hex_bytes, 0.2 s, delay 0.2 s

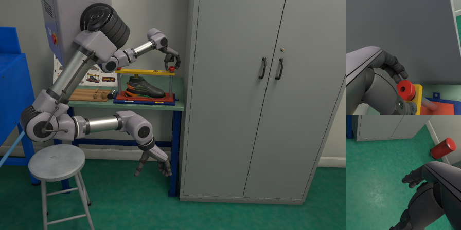R -55 809 922, -20 95 -22, 80 29 52, 96, tips 15 -12 123, 26 105 124, 5 106 125, -16 106 122, -40 102 103. L 23 697 1708, 1 100 -2, -83 0 -56, 46, tips 15 -16 124, 23 -77 125, 5 -77 125, -11 -40 66, -27 -38 59. Base. Camera 1691, 2 51 86, 100 -4 0

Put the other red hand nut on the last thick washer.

8008008008008008000008008008008008008008008008008008008008008008008087FA7FB80B8034AEB2C8007A78007F385F800800808800800800800800800800800800800
